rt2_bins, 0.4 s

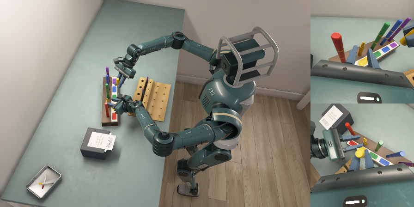R 618 42 190, 30 53 -79, 87 -50 0, 15. L 640 112 112, 83 -32 -45, -36 -93 0, 30. Base. Camera 295 893 1219, 7 -60 -80, -97 -21 7

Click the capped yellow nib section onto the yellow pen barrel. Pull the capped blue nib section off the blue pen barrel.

0 135 153 109 121 131 94 254 116 133 114 117 101 128 185 128 128 128
